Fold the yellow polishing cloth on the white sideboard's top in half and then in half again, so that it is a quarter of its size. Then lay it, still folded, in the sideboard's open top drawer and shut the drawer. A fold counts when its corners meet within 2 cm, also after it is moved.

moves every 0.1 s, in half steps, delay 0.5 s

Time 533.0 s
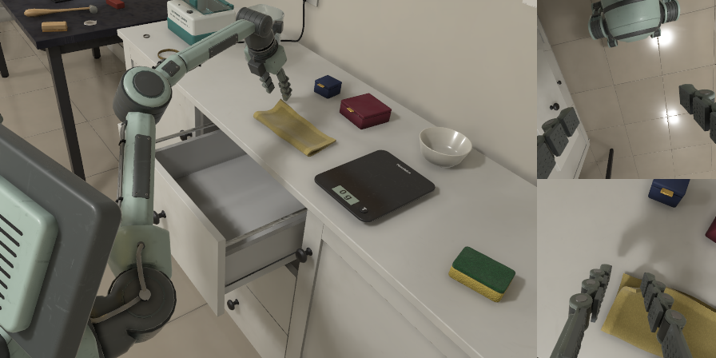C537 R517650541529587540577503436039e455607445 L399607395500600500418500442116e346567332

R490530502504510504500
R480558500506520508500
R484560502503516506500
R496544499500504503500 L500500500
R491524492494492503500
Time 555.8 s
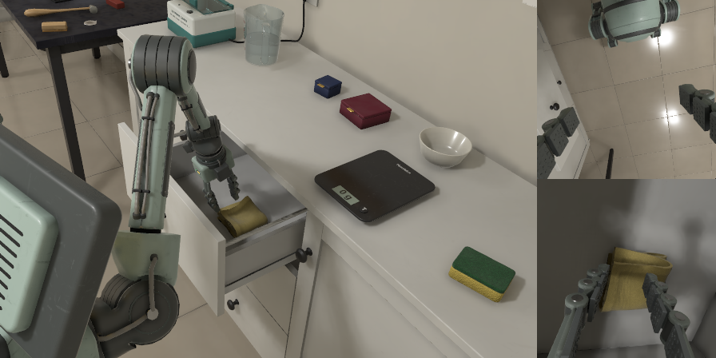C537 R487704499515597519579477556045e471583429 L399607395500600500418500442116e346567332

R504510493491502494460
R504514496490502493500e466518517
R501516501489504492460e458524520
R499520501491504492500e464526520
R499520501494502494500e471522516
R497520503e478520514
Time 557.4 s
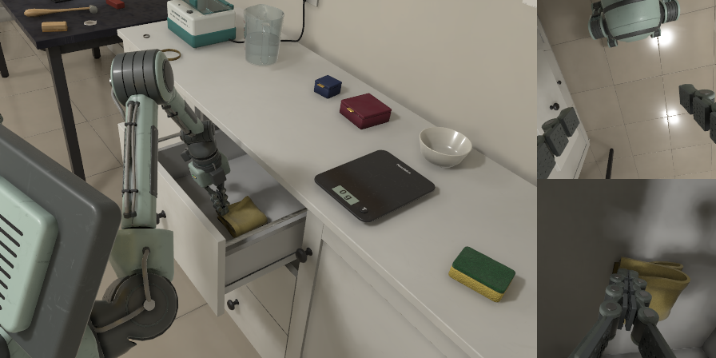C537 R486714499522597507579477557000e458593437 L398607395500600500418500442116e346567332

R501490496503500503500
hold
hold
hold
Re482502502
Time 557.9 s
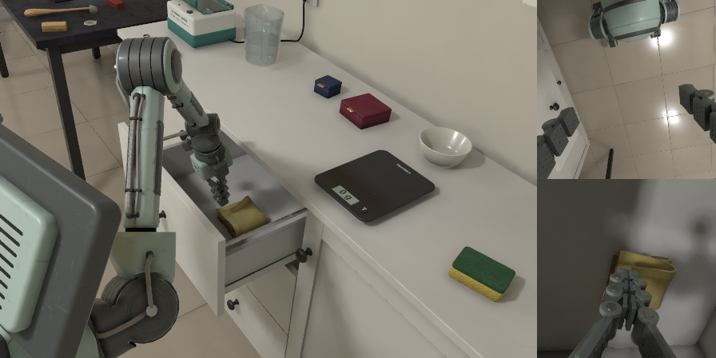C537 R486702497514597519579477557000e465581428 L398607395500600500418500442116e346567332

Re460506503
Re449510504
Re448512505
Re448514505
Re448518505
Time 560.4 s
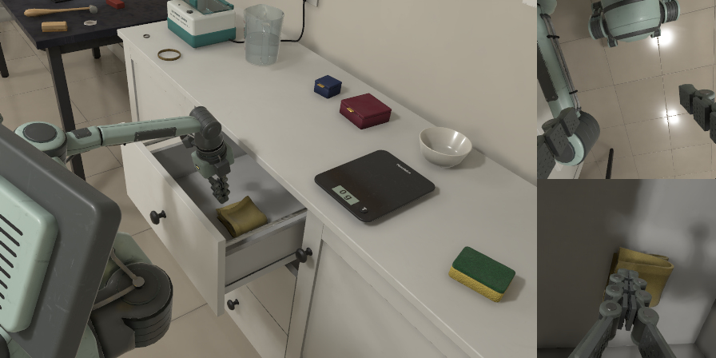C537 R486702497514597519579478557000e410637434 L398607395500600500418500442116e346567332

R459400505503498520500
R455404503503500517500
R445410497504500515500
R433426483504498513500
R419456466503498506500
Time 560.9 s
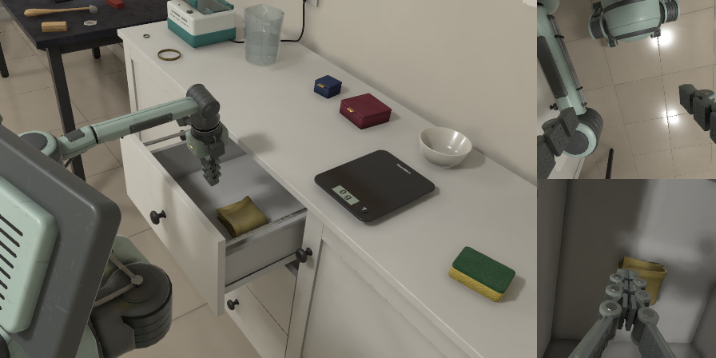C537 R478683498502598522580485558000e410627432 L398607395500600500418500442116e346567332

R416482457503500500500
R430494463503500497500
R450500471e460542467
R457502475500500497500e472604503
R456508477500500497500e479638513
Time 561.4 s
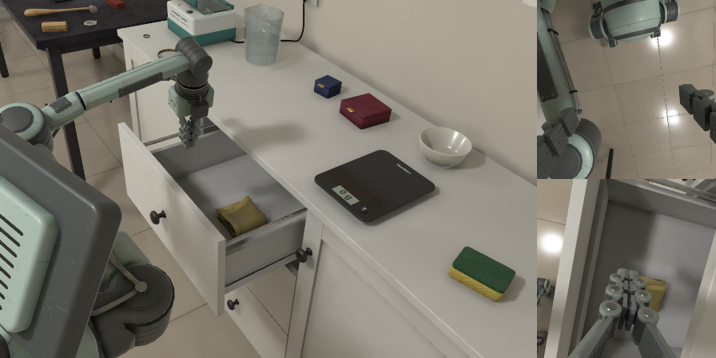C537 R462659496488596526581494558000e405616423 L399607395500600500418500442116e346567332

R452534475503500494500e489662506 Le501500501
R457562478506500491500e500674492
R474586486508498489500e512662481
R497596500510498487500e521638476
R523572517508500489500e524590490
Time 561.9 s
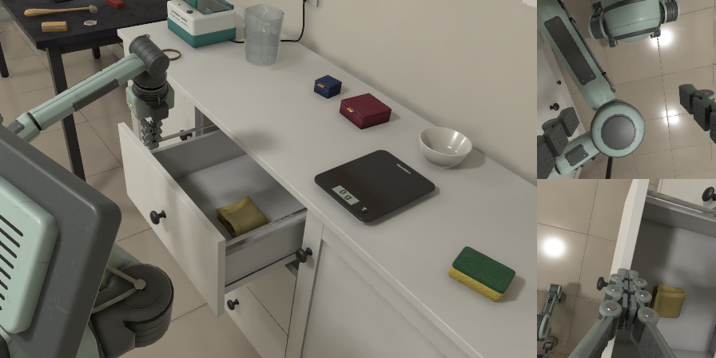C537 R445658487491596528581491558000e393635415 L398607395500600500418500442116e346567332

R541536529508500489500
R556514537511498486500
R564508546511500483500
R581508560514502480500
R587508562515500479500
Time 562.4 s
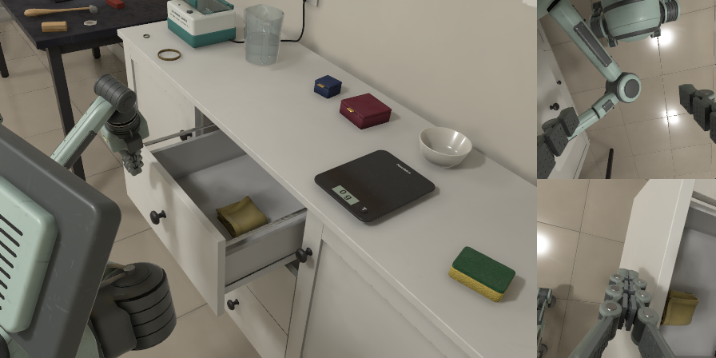C537 R439677484501594535579478557000e396674411 L398607396500600500418500442116e346567332

R587508562515500479500
R587508562515500479500
R587508562515500479500
R586506564515500479500
R574506556511500483500
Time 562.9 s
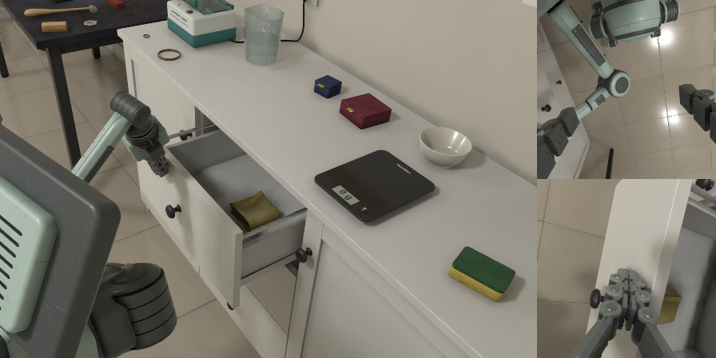C537 R455680495515588545575460553000e405680418 L398607395500600500418500442116e346567332

R561504546510500487500
R547502535
R536502526
R521500515
hold
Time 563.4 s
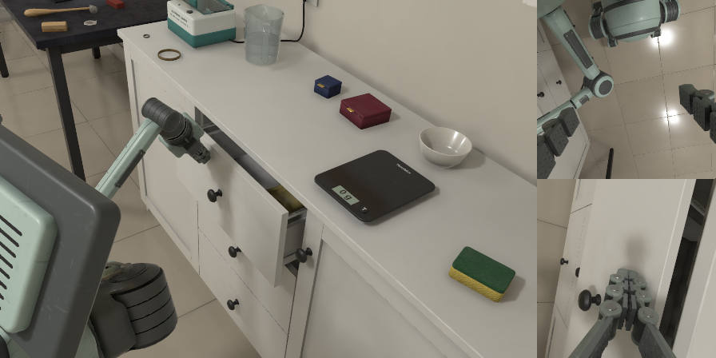C537 R478681511531577556565440547000e417686426 L398607395500600500418500442116e346567332

R506498503
hold
R503498500501500499510
R477488483501500499507
R447474460499502501540
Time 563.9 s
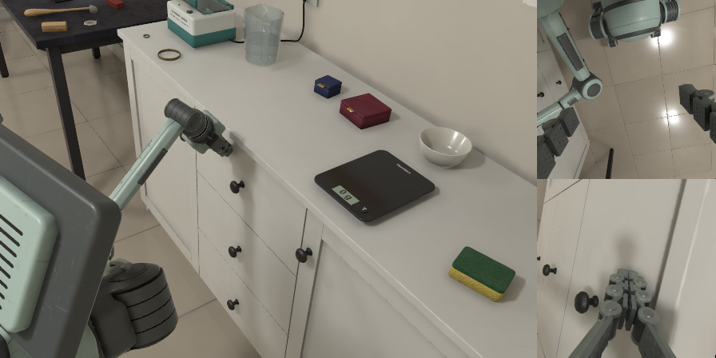C537 R487682518533574558563437545000e422686430 L398607395500600500418500442116e346567332

R433464451492500511500
R441458457486500520540
R450454463482500524540
R453454465479500527540
R454454467479500527540e471402516
R457456469481500526540e462388505
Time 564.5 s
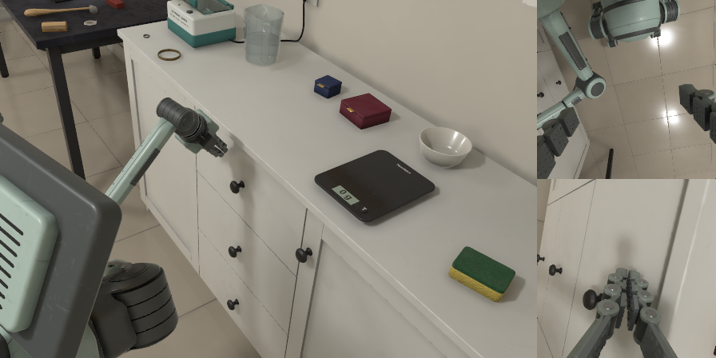C537 R479678512532575557564438546010e416684427 L398607395500600500418500442116e346567332

R470470479486500517540e479428502
R490490493494500506540e496476501
R500502500499500501540e500498500
R500502500500500500540e500500500
R500500500500500500540e500500500
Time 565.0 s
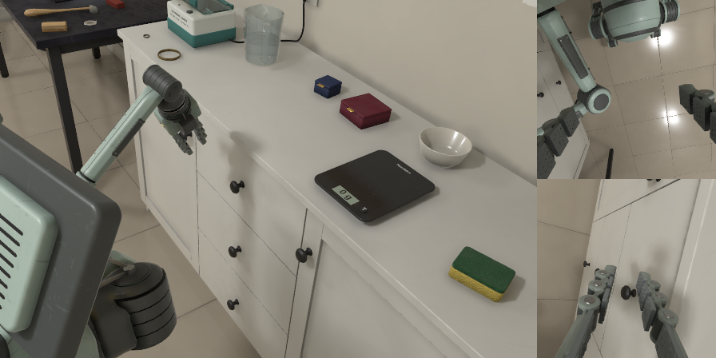C537 R466666503512589544576463554042e408660430 L398607395500600500418500442116e346567332

R500500500500500500540e500500500
R500500500500500500532e500500500
R500500500e500502500
Re500500500
hold
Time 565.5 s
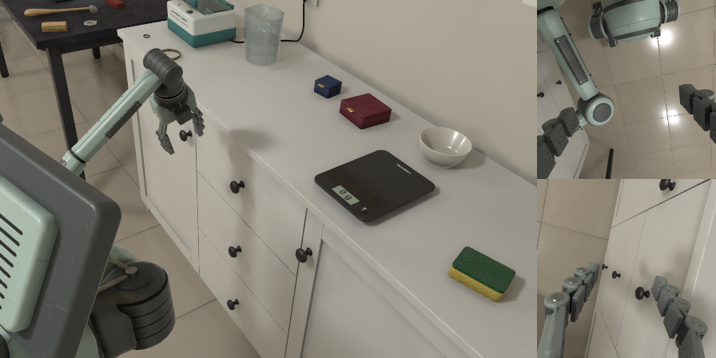C537 R464663501508591540577469555082e407657431 L398607395500600500418500442116e346567332

hold
hold
hold
hold
hold
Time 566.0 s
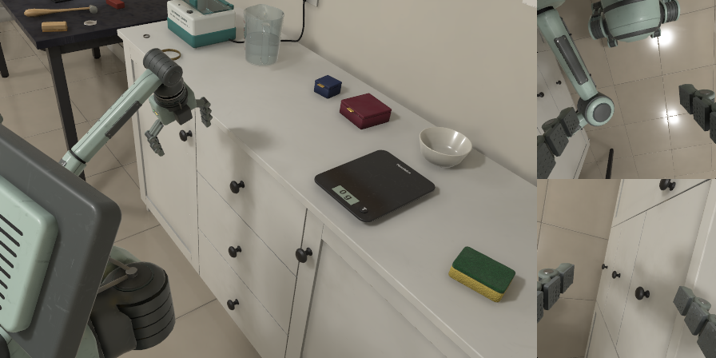C537 R464663501508591540577469555116e407657431 L398607395500600500418500442116e346567332

hold
hold
hold
hold
hold
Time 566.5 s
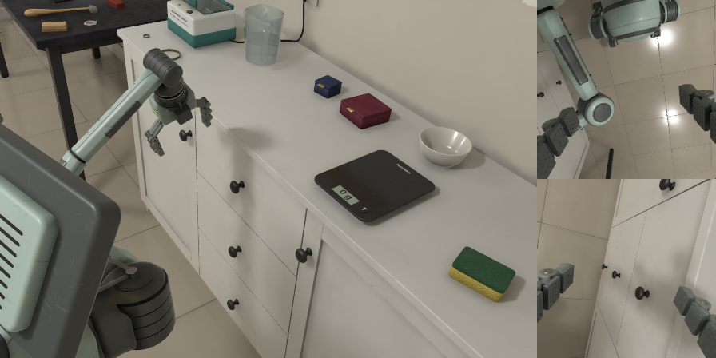C537 R464663501508591540577469556116e407657431 L398607395500600500418500442116e346567332

hold
hold
hold
hold
hold
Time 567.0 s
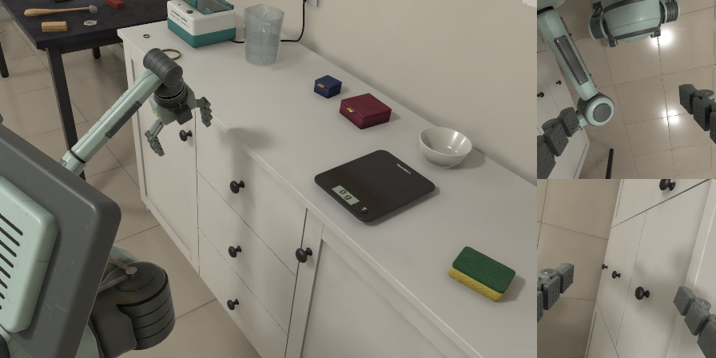C537 R464663501508591540577469556116e407657431 L398607395500600500418500442116e346567332

done
